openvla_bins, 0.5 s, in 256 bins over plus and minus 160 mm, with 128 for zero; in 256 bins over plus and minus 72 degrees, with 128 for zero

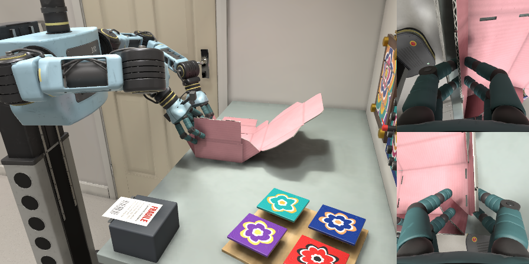R 6 5 1024, 67 71 22, -29 53 -79, 32, tips 18 -24 131, 19 24 131, -19 25 131, -19 -21 130. L 19 -23 1205, 26 96 10, 88 -20 -43, 0, tips 19 8 129, 19 -6 130, -19 -6 129, -19 8 129. Base. Camera 517, -5 -91 -40

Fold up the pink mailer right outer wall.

138 122 162 103 102 120 0 128 139 124 128 110 122 128 110 122 128 147 122 128 128 128 128 128 128 1 128 128 128 128 128 128 128 128 128 128 128 128 128 128 128
